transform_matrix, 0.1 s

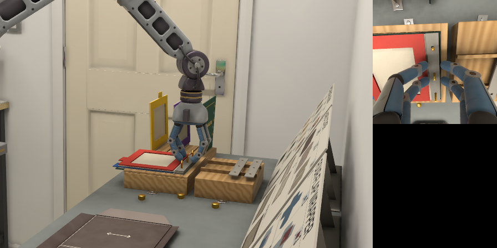R 570 -553 898, 0 0 -100, 0 -100 0, 23, tips 19 -20 147, 18 19 146, -18 19 147, -18 -19 147. Camera -889 -939 1304, 94 26 -21, 27 -96 4
matrix: 1.000 -0.002 -0.002 0.570 -0.002 -1.000 -0.002 -0.553 -0.002 0.002 -1.000 0.898; gripper: 0.023; thumb: 0.019 -0.020 0.147; index: 0.018 0.019 0.146; middle: -0.018 0.019 0.147; ring: -0.018 -0.019 0.147

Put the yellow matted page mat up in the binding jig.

matrix: 1.000 -0.001 -0.022 0.572 -0.002 -0.999 -0.047 -0.548 -0.022 0.047 -0.999 0.925; gripper: 0.022; thumb: 0.019 -0.019 0.147; index: 0.018 0.020 0.146; middle: -0.018 0.019 0.146; ring: -0.018 -0.019 0.146
